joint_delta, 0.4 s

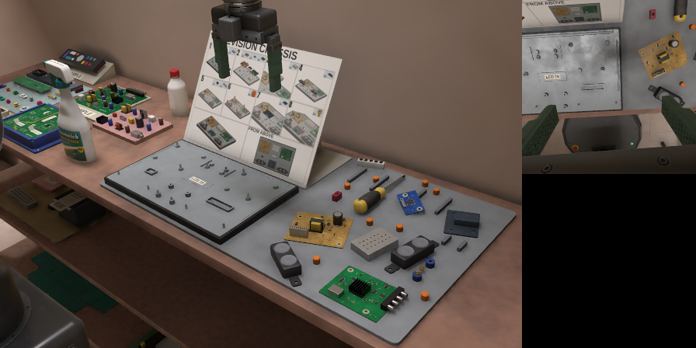R joints 4 33 68 0 79 -4, 590 -100 980, 0 0 -100, 0 -100 0, 110. Torso joints 351. Base. Camera -122 -782 1355, 63 59 -50, 65 -75 -7

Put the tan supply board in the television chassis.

R500499501500500500500 B538401490
